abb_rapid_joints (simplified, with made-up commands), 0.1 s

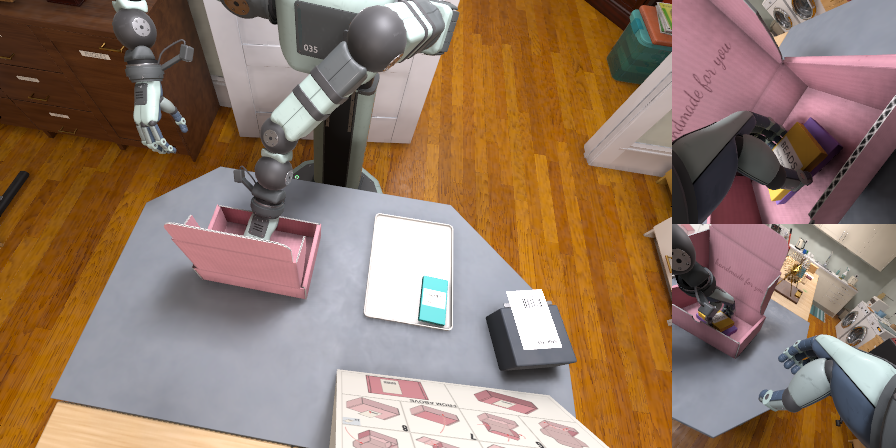R joints 167 61 21 132 39 -1 -21, 438 -233 175, -1 34 -94, 100 1 -1, 45, tips 13 11 104, 17 68 105, 3 68 105, -11 69 102. L joints 120 -12 35 85 33 4 6, 574 -20 32, 0 0 -100, -100 8 0, 50, tips 13 -4 104, 17 -66 105, 3 -67 105, -10 -67 102. Torso joints 741. Base. Camera 844 199 765, -46 -9 -88, -28 96 5
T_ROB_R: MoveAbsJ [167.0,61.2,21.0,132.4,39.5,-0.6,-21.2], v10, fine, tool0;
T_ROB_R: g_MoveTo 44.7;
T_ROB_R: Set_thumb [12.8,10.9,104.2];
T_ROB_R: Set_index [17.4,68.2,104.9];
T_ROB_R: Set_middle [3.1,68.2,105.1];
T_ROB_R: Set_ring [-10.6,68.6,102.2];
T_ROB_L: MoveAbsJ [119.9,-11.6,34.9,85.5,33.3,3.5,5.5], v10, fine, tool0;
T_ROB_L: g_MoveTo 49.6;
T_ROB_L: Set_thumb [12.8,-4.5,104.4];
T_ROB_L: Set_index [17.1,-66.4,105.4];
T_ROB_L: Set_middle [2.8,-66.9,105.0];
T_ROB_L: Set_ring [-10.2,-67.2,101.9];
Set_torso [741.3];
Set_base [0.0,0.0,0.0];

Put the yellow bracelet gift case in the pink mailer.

T_ROB_R: MoveAbsJ [166.9,61.1,21.0,132.4,39.4,-0.7,-21.2], v10, fine, tool0;
T_ROB_R: g_MoveTo 44.5;
T_ROB_R: Set_thumb [12.5,11.0,104.2];
T_ROB_R: Set_index [17.8,68.1,104.9];
T_ROB_R: Set_middle [3.1,68.2,105.0];
T_ROB_R: Set_ring [-10.6,68.5,102.2];
T_ROB_L: MoveAbsJ [119.9,-11.4,35.0,85.4,33.1,3.2,5.4], v10, fine, tool0;
T_ROB_L: g_MoveTo 35.9;
T_ROB_L: Set_thumb [12.3,-9.9,104.4];
T_ROB_L: Set_index [17.1,-63.9,105.9];
T_ROB_L: Set_middle [2.8,-65.4,105.5];
T_ROB_L: Set_ring [-10.2,-66.6,102.3];
Set_base [0.1,0.1,0.0];
